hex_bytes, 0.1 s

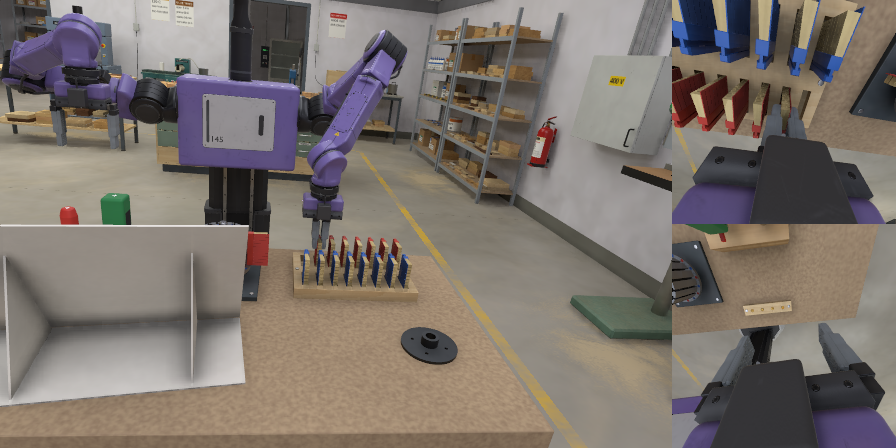R -522 226 951, 0 100 0, -98 0 -19, 94. L 2 434 995, 0 100 1, -99 0 -11, 11. Base. Camera 515, 4 36 93, 99 -10 0

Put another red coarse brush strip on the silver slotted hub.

8008008008008008000008058046FF800800800FFE800800800
